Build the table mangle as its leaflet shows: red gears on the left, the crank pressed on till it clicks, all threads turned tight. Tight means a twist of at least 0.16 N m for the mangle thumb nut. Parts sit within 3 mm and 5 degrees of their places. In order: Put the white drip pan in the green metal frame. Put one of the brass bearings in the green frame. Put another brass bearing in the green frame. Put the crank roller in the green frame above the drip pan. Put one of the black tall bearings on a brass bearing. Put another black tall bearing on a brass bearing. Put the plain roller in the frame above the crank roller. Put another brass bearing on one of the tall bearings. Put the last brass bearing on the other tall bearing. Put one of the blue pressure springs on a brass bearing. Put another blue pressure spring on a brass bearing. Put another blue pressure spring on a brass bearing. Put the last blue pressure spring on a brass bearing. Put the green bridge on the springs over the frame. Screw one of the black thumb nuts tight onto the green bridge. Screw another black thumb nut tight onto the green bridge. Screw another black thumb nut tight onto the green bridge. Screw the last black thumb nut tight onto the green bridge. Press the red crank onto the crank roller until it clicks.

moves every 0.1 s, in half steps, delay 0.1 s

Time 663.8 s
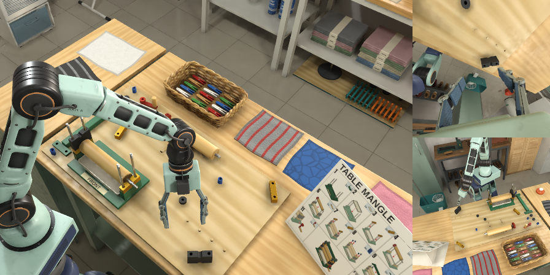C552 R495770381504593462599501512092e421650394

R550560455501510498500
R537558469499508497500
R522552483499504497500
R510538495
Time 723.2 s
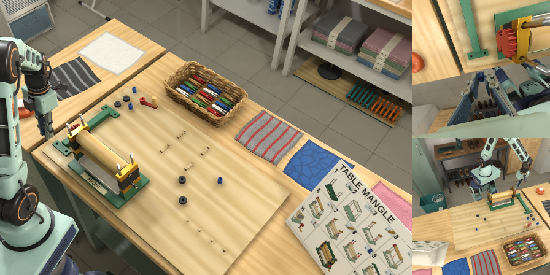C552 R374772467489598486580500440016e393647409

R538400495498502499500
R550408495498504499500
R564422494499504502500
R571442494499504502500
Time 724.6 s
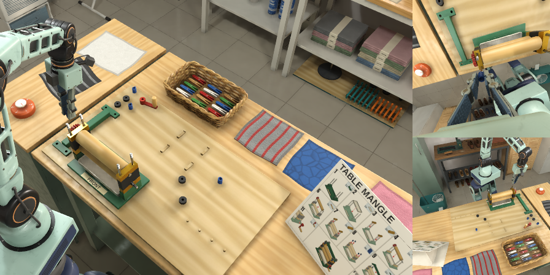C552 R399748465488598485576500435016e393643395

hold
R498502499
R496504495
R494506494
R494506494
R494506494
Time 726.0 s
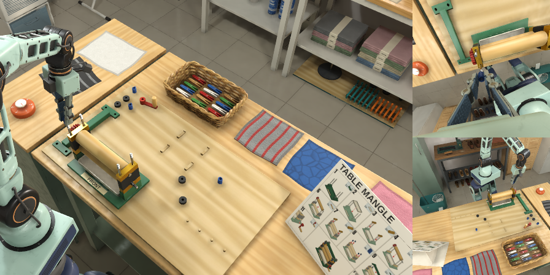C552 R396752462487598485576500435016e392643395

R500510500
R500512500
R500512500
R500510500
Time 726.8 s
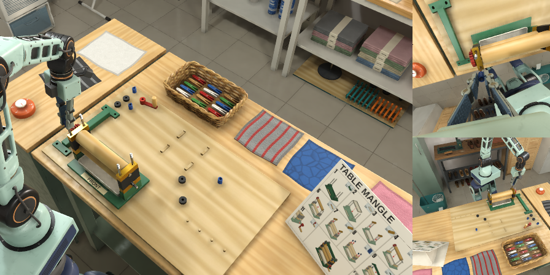C552 R396757462487598485576500435016e393643397

hold
hold
hold
R500516500
R502530501
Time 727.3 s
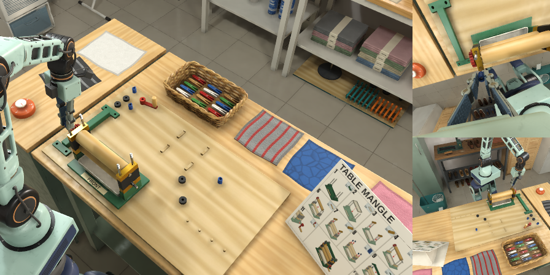C552 R396757462487598485576500435016e393643397

R502536501
R500532500
R500524500
R500516500
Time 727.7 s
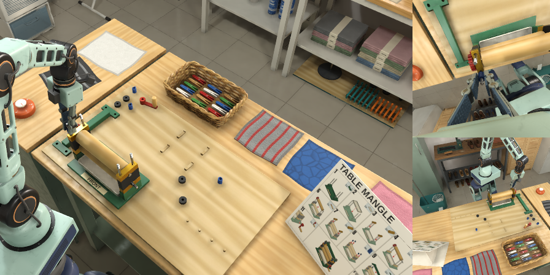C552 R396765462487598485576500435016e395645401

R500508500
hold
hold
hold
R500500500500500500512
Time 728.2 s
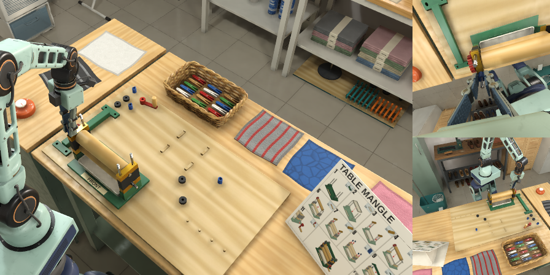C552 R396766462487598485576500435016e396645402

hold
hold
hold
hold
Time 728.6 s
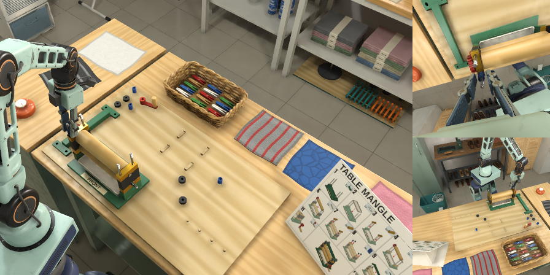C552 R396766462487598485576500435029e396645402

hold
R500480500
R500458500
R500438500
R502430501
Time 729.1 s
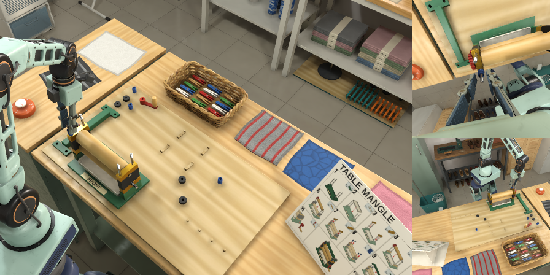C552 R396758462487598485576500435029e393644397

R507438509
R514454523498502499507
R530478551498506499500
R545500573500508500500e545522562
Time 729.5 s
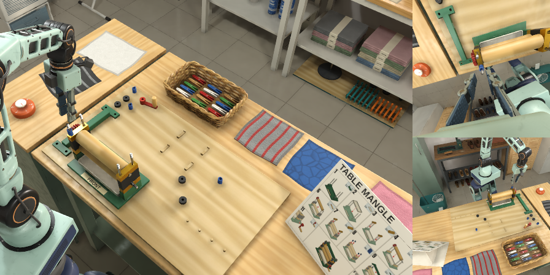C552 R398748465488598485576500434032e392643395

R552518585499508502500
R555528587500508500500
R552536587503508499500
R552540585503508499500
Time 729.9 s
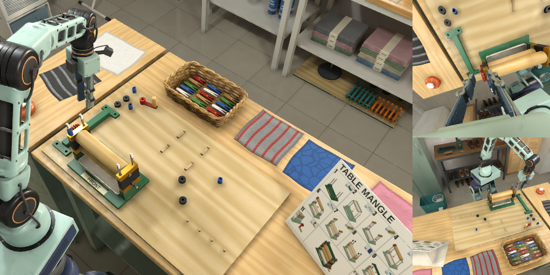C552 R409752484486598485571499430036e403650411

R552546585503506499500
R552552585503506499500
R549556581503508499500
R546558579503508499500
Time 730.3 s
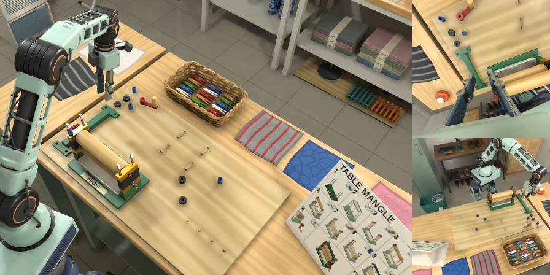C552 R421762502485598486568500426036e411662428

R544564575504506498500
R541570571504506498500
R537574562501506498500
R532574552501504498500
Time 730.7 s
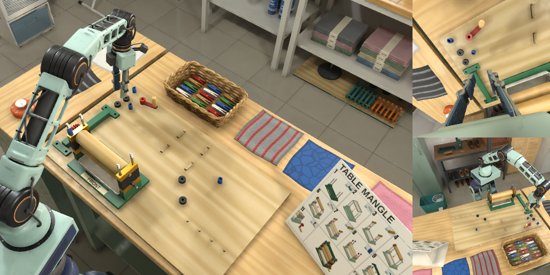C552 R430776517485598487564500423036e417680443

R521568538503502499500
R512556523503502499500
R507542511
R503528507
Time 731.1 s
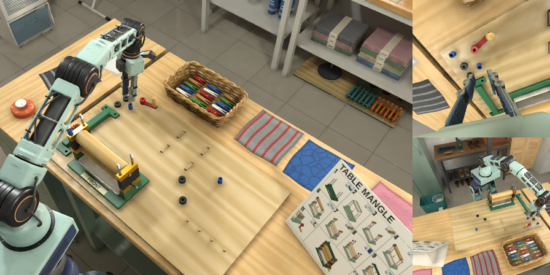C552 R434790524485598487562500422036e420696452

R501512503
hold
hold
R499518502
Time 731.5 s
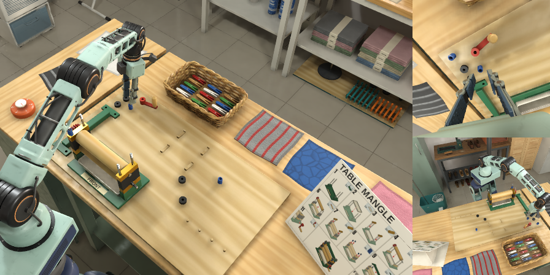C552 R434793525485598488562500422036e420698452

R496536502
R496548502
R499544502501500498500
R500534500
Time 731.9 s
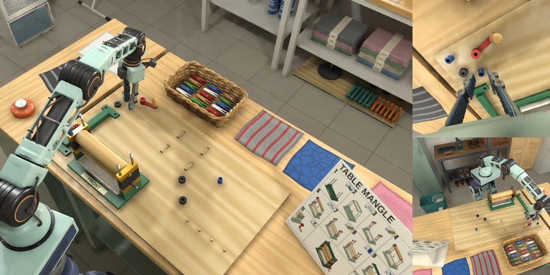C552 R434802525485598488562500422036e420703454

R500522500
R500510500
hold
hold
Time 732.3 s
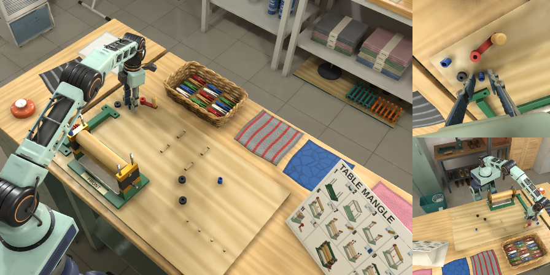C552 R434805525486598488562500422036e420704454

R500500500500500500474
hold
hold
hold
hold
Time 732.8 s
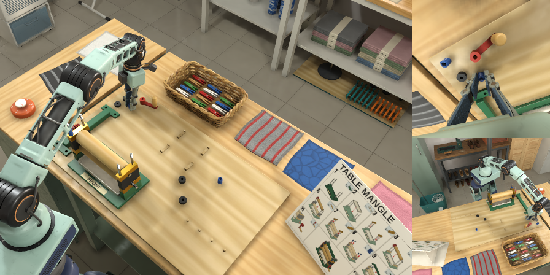C552 R434805525486598488562500422017e420704454

hold
hold
hold
R500480500
R498456499
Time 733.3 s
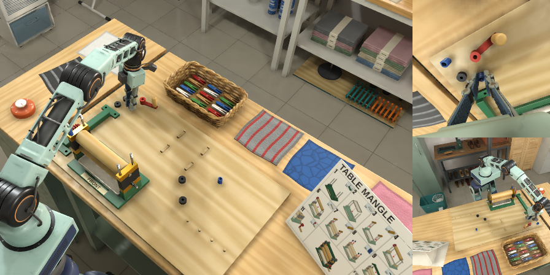C552 R434803525486598488562500422016e420703454

R493428489
R486414473
R478408454499502502500e496408453
R471412440e492404444
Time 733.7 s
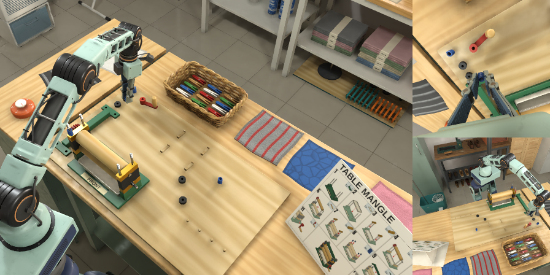C552 R432789521486598489562500422016e419693450

R467420431497502501500e484404437
R463426429497504501500e478412436
R462430424e472416430
R460434420497502501500e469426428
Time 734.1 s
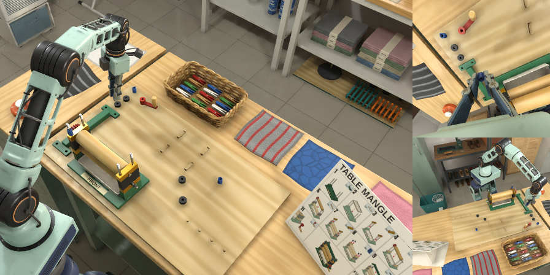C552 R424771506486598489560500420016e416671436

R458438419497502501500
R458440419497502501500
R460442420497502501500
R461448425499504502500
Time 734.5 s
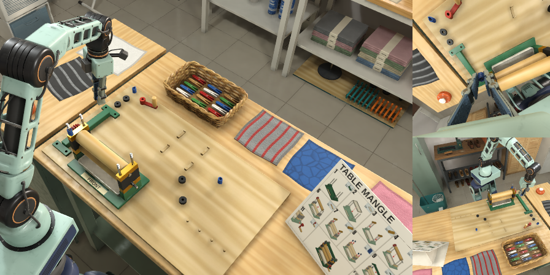C552 R414756487486598489559500419016e405652415

R467460438
R476470451
R483478466
R487486478
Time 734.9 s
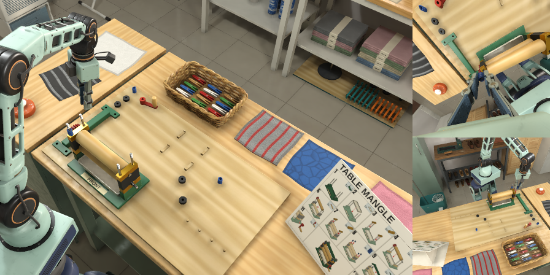C552 R409749475485598490557500418016e399646403

R493494489497500501500
hold
hold
hold
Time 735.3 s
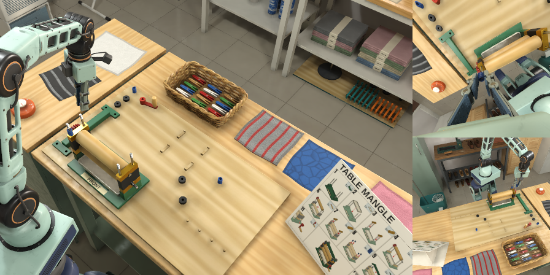C552 R408748474485598489557499418016e398646402

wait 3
R498502499
R497504498
R493506496
R494506494
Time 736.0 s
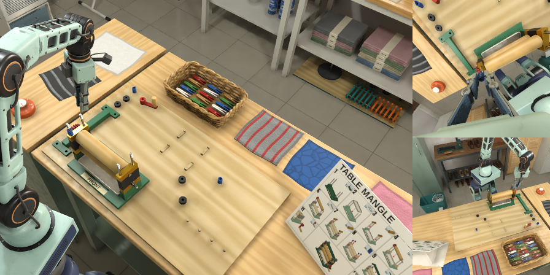C552 R407749474485598489557499418016e398646402

R494506494
R494508494
R493508496
R493506496
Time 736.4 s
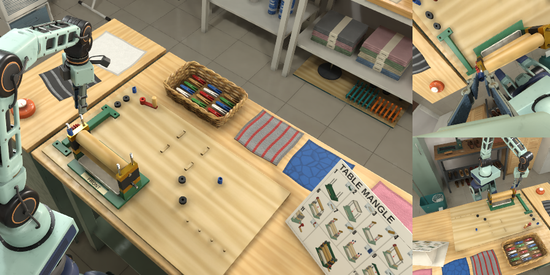C552 R406750472485598489558499418016e398645401

R495508497
R497510498
R498510499
R500510500
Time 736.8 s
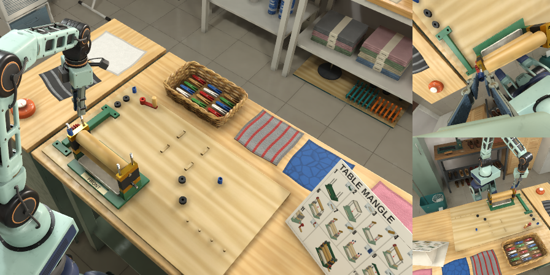C552 R405752472485598489557499418016e397645402

R500510500
R500512500
R500512500
R500510500
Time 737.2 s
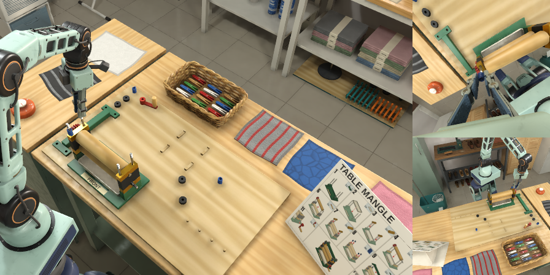C552 R405755472485598489557499418016e398646403

R500510500
R500510500
R500510500
R500510500
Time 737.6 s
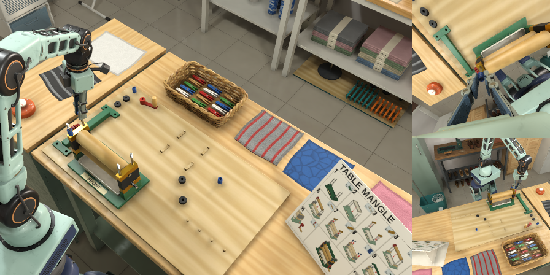C552 R405757472485598489557499418016e398646403

R500508500
R500500500
hold
hold
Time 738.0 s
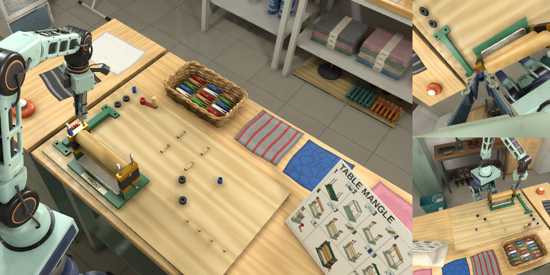C552 R405757472485598489557499418016e399646404

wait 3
R500500500502500501500
R501500498504500505500
R502500497505500508500
R500500500497500498500
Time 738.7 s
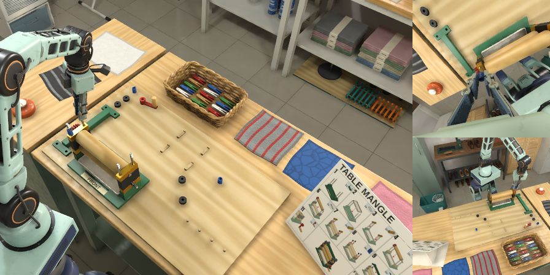C552 R405757472483598491557502418016e399646402

R496500502489500487500
R496502502498500487500
R499502497511500497500
R503500499504500509500
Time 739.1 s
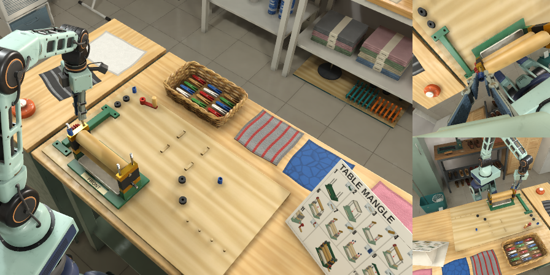C552 R404757472489599488557496418016e398646404

R505502503489500514500
R502504504490500508500
R498504499502500497500
R498500499509500493500
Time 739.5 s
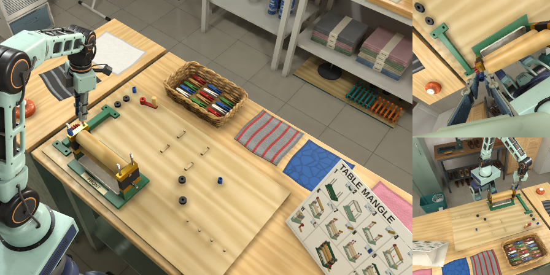C552 R405758472482597486557499418016e399647405

hold
hold
hold
R500516500
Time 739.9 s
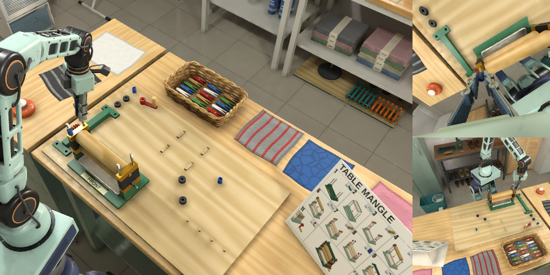C552 R405758472484598489557500418016e399646404

R500530500
R500536500
R500532500
R500524500
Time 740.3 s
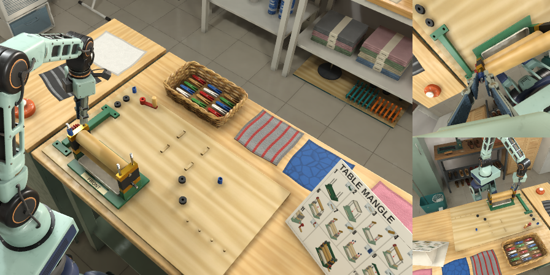C552 R405764472484598489558500418016e400648407

R500516500
hold
R500502500
hold
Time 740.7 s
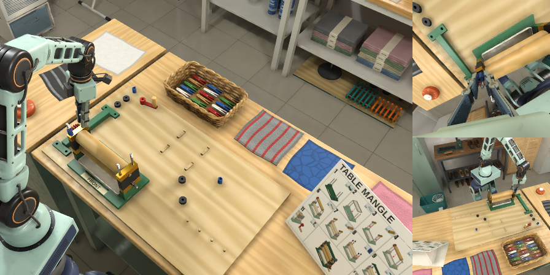C552 R405767472484598489557500418016e401648408

hold
R500502500498500499512
hold
R500500500500500500500
hold
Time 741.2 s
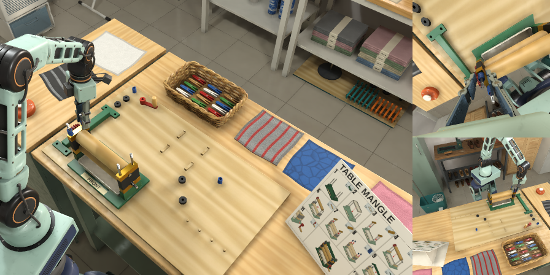C552 R405767472485598488558499418029e401648408

hold
hold
R500480500
R500458500
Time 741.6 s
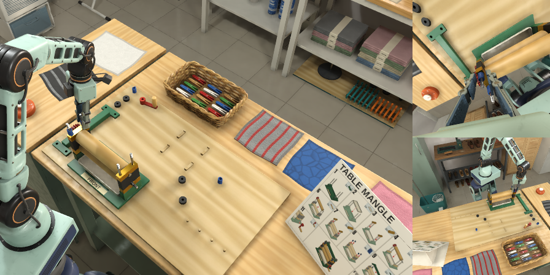C552 R405766472485598488558499418029e400648407

R498438499
R501432498
R509440496
R523458493500500500506
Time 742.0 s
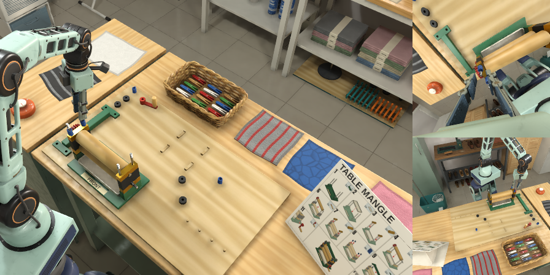C552 R405753472485598489558500418029e398646403

R552480487
R581496478
R597512474
R605522472498498499500
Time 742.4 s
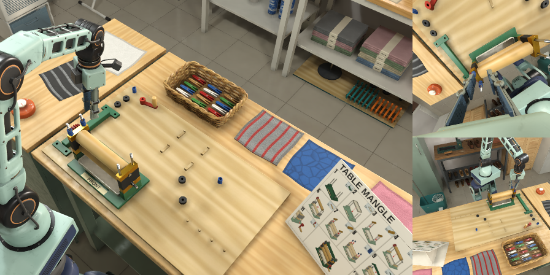C552 R418750468485598489557500418035e399645400

R607528473
R605530472501498498500
R604534471501498498500
R603534473
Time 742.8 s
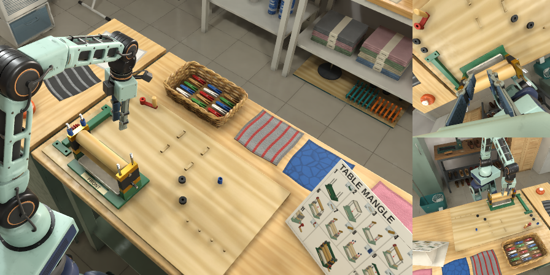C552 R441756462485598489559500419035e407648403

R602536475
R603536473499498497500e558528512
R603538473
R600538474501498498500
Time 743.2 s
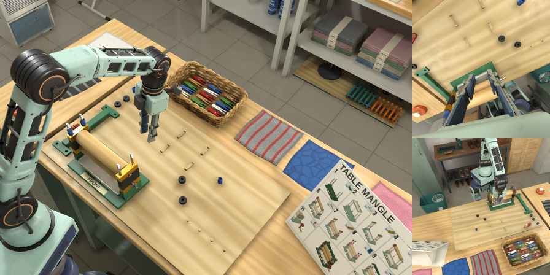C552 R463764456485598489560500420035e419653406

R597540474
R600542474
R602544475499498497500
R597542474
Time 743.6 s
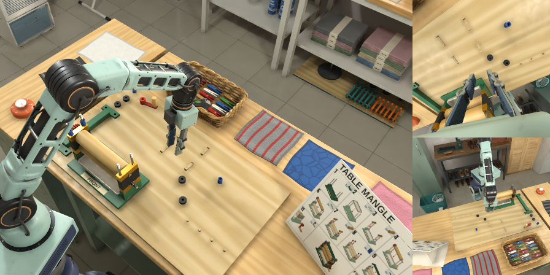C552 R485773451485598489560500420035e433662409

R597544474
R597546474501498498500
R593546477
R585546479
